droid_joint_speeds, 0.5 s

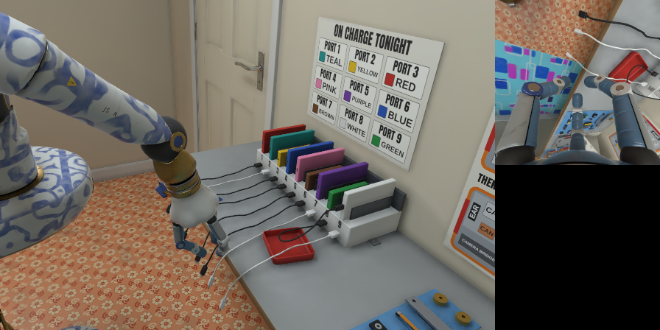R joints 93 55 62 125 -84 35 34, 410 -261 880, 30 -5 -95, 94 -13 30, 26, tips 0 -21 147, 18 11 146, -18 10 147. Torso joints 578. Base. Camera 198 -784 1367, 42 77 -47, 89 -46 4

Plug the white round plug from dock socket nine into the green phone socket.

[-0.13, 0.25, -0.29, -0.02, -0.57, -0.09, 0.38, 0.82, 0.000, 0.000, 0.000, 0.000, 0.000, 0.000, 0.000, 0.000, 0.000, -0.001, 0.000, 0.000, 0.000]
